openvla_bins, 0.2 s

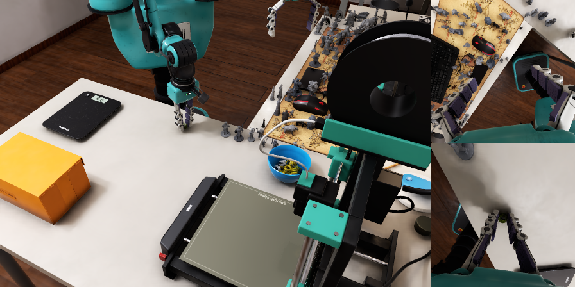R -101 -67 1146, -4 69 72, -79 42 -45, 20. L 228 -337 1077, 0 73 68, -95 22 -23, 116. Camera 759, 0 -73 -68

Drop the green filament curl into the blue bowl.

128 122 122 128 128 128 40 128 128 128 128 128 128 255
